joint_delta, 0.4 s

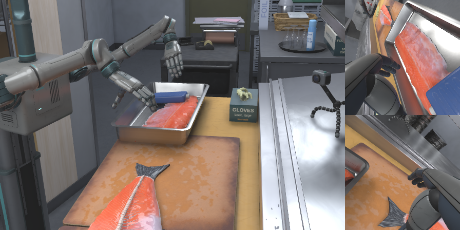R joints 114 37 91 110 -74 -95 93, 519 -7 1114, 5 1 -100, 98 20 5, 93, tips 15 -27 114, 21 120 108, 4 121 112, -12 122 109, -29 116 87. L joints 135 109 79 94 -27 -120 -40, 382 531 1078, 32 14 -94, -36 93 2, 93, tips 15 16 119, 21 -109 116, 3 -111 120, -13 -111 117, -28 -106 95. Torso joints 792. Camera 1290 -1114 1626, -46 81 -37, 87 49 -2

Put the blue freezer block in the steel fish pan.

done
